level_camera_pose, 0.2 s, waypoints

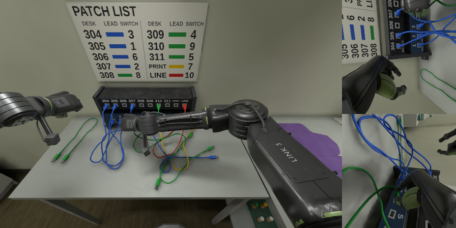R -180 463 437, -1 68 74, -100 0 -2, 1, tips 14 36 124, 16 59 125, 7 45 63, -10 43 56, -22 42 51. L -404 340 390, -55 71 44, -62 0 -78, 16, tips 15 -25 124, 15 -68 125, 6 -44 74, -10 -40 66, -22 -39 59. Base. Head 0 42. Camera 1351, 0 66 75, 100 0 0
R455616359499568574400500498001t500500500i500500500m500500500r500500500l500500500 L399585348445571544438500422016t500500500i500500500m500500500r500500500l500500500 B500500500 E500500

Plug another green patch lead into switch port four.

R455617361498566575400494503000t503517494i503483494r500499500l501499501 Li499500500
